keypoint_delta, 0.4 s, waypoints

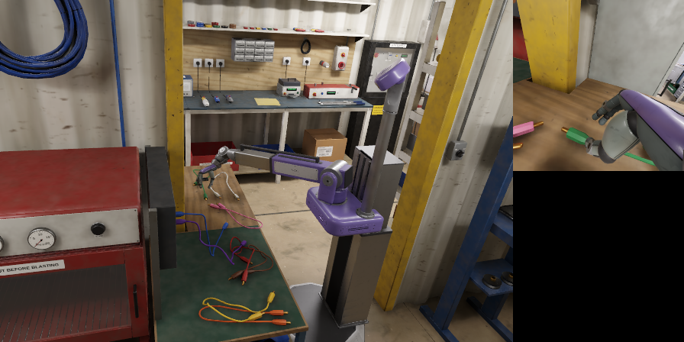R -215 1097 1939, 1 87 -49, -97 -12 -23, 32, tips 15 24 122, 24 71 123, 6 71 123, -9 31 78, -18 33 70. Base. Camera 1157, 3 45 89, 100 -8 0

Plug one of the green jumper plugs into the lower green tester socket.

R506532477493500498501501501t500499499m500500500r500500499l500500500 B500500500
